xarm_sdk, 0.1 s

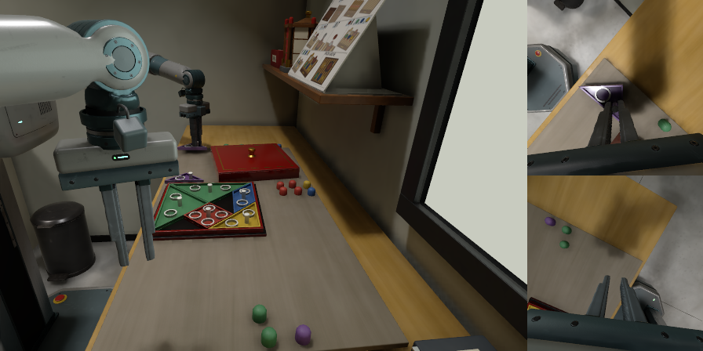R 469 -437 970, 0 0 -100, -95 -32 0, 22. L 474 442 854, 0 1 -100, 64 77 0, 13. Base. Camera 598 -801 1247, 12 91 -40, 99 -12 4
right.set_servo_cartesian([469.0, -437.3, 969.9, 179.9, -0.1, -71.4])
right.set_gripper_position(148)
left.set_servo_cartesian([473.5, 441.7, 854.5, 179.9, -0.4, 140.4])
left.set_gripper_position(86)
base.move(0.0, 0.0, 0.0)

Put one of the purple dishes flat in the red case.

right.set_servo_cartesian([468.8, -437.3, 970.0, 179.9, -0.2, -71.3])
left.set_servo_cartesian([479.2, 419.4, 893.6, 179.9, -0.4, 144.9])
left.set_gripper_position(57)
